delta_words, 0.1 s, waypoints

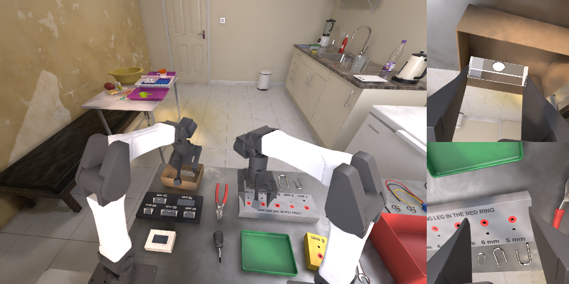R 149 537 335, 7 100 -7, -99 7 9, 75. L -119 566 512, 8 94 34, -98 1 20, 69. Camera 658, 0 62 79, 100 0 0

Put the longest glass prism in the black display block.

R left 1 tipaway 0 L right 2 up 2 near 20 tipnear 1 cw 3 tipleft 1 close 3
